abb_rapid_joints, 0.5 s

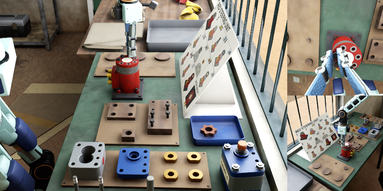R joints -12 30 -4 104 4 46 0, 505 79 969, -1 1 -100, 10 -99 -1, 12. Torso joints 401. Base. Camera 314 -1095 1527, 16 83 -53, 98 -21 -2
MoveAbsJ [-12.0,30.2,-3.8,104.4,3.5,45.9,0.2], vmax, fine, tool0;
g_MoveTo 11.9;
Set_torso [400.7];
Set_base [0.0,0.0,0.0];

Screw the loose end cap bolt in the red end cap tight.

MoveAbsJ [-24.7,31.1,-20.8,105.3,15.5,46.5,56.7], vmax, fine, tool0;
g_MoveTo 7.3;
Set_base [-0.1,0.1,0.0];
